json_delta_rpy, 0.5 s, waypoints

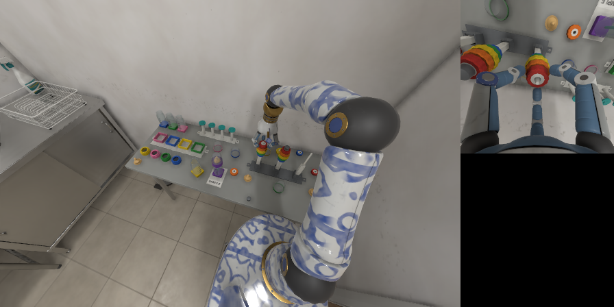R 518 174 1026, -1 0 -100, 33 94 0, 47, tips 0 -31 147, 28 15 147, -27 16 147. Base. Camera 10 174 1591, 56 19 -80, 32 -95 0

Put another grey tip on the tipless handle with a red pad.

{"arm": {"position": {"x": -54.2, "y": 29.0, "z": 2.6}, "rotation": {"roll": 0.0, "pitch": -0.1, "yaw": 0.0}, "grip": 0.17, "thumb": {"thumb_x": 0.0, "thumb_y": 8.2, "thumb_z": -1.0}, "index": {"index_x": -9.6, "index_y": -4.9, "index_z": -2.0}, "middle": {"middle_x": 9.6, "middle_y": -5.6, "middle_z": -2.0}}}
